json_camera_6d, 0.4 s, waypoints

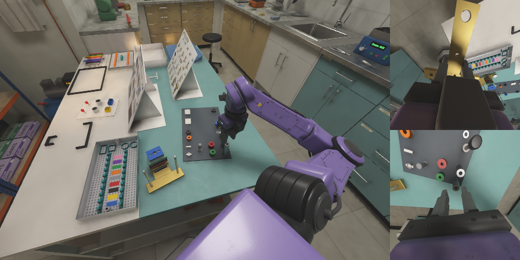R 130 29 606, 0 66 75, 86 -38 33, 32. L -547 129 265, 0 66 75, 33 -71 62, 34. Base. Head -40 49. Camera 600, 0 -66 -75
{"right": {"position": [0.130, 0.029, 0.606], "rotation": [-0.504, -0.649, 0.570, 0.864, -0.377, 0.334], "gripper": 0.032}, "left": {"position": [-0.547, 0.129, 0.265], "rotation": [-0.944, -0.247, 0.219, 0.330, -0.709, 0.623], "gripper": 0.034}, "base": [0.000, 0.000, 0.000], "head": [-0.698, 0.850]}

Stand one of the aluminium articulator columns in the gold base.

{"right": {"position": [0.132, 0.066, 0.647], "rotation": [-0.504, -0.649, 0.570, 0.864, -0.377, 0.334], "gripper": 0.032}, "left": {"position": [-0.547, 0.128, 0.264], "rotation": [-0.944, -0.247, 0.219, 0.330, -0.709, 0.623], "gripper": 0.026}, "base": [0.000, 0.000, 0.000], "head": [-0.696, 0.850]}
